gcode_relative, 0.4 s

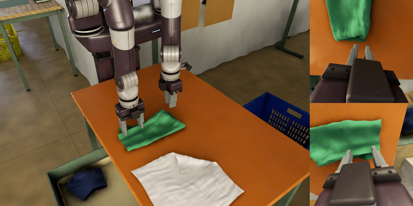R 370 -188 834, 0 0 -100, -1 -100 0, 60. L 359 -1 869, -1 1 -100, -99 10 1, 23. Base. Camera 992 -461 1481, -67 41 -62, 54 84 -3

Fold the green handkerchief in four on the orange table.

T1 G91 G1 X-1.4 Y0.1 Z-17.8
T2 G91 G1 X-1.9 Y-16.9 Z-6.8 A-0.1 B0.0 C-3.0 S23.5
